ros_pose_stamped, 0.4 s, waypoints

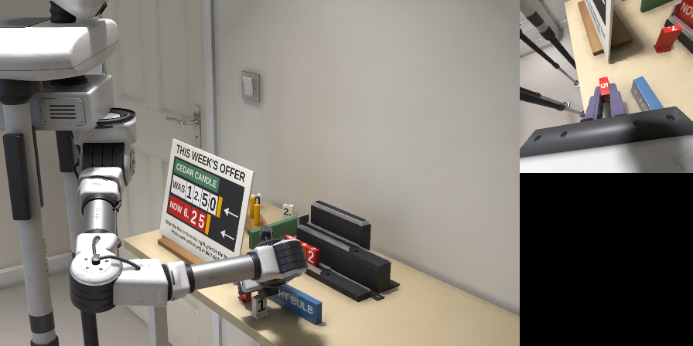R 545 -67 36, -39 68 -63, 87 50 0, 13. Base. Camera 617 -1460 753, -3 95 -31, 100 3 0
pose: {position: {x: 0.5448, y: -0.0671, z: 0.0358}, orientation: {x: -0.451, y: -0.780, z: -0.216, w: 0.375}}
gripper: {position: 0.0130}
base: {forward: 0.0000, left: 0.0000, turn_left: 0.000}

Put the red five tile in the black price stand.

pose: {position: {x: 0.5629, y: -0.0612, z: 0.0922}, orientation: {x: -0.443, y: -0.786, z: -0.209, w: 0.378}}
gripper: {position: 0.0002}
base: {forward: -0.0001, left: 0.0001, turn_left: 0.000}
